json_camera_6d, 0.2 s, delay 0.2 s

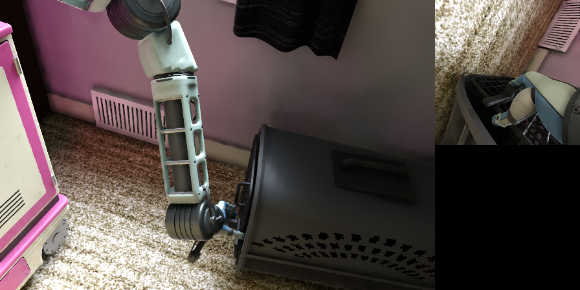R 49 209 899, 78 42 46, -38 -27 89, 67, tips 13 7 105, 15 91 103, 3 83 105, -10 82 102, -23 82 89. Camera 920, 10 -73 -68
{"arm": {"position": [0.049, 0.209, 0.899], "rotation": [-0.494, 0.868, 0.051, -0.380, -0.268, 0.885], "gripper": 0.067, "thumb": [0.013, 0.007, 0.105], "index": [0.015, 0.091, 0.103], "middle": [0.003, 0.083, 0.105], "ring": [-0.010, 0.082, 0.102], "little": [-0.023, 0.082, 0.089]}}

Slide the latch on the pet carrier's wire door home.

{"arm": {"position": [0.049, 0.216, 0.893], "rotation": [-0.494, 0.868, 0.048, -0.375, -0.263, 0.889], "gripper": 0.064, "thumb": [0.013, 0.007, 0.105], "index": [0.017, 0.086, 0.106], "middle": [0.003, 0.083, 0.105], "ring": [-0.010, 0.082, 0.102], "little": [-0.023, 0.082, 0.089]}}
